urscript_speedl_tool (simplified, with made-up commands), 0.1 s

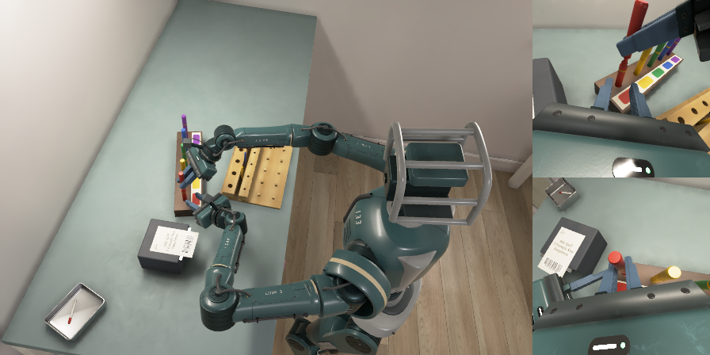R -190 1079 785, -63 71 -32, -45 0 89, 14. L -153 1128 753, -68 37 63, 68 0 73, 30. Base. Camera 1219, 6 80 60, 100 -7 0

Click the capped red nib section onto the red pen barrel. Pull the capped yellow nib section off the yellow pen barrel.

right: speedl(in_tool([-0.044, -0.002, 0.032, 0.00, 0.00, 0.00]), a=5)
right: rq_move(255)
left: speedl(in_tool([0.000, 0.000, 0.000, 0.00, 0.00, 0.00]), a=5)
left: rq_move(185)
set_base([0.000, 0.000, 0.00])
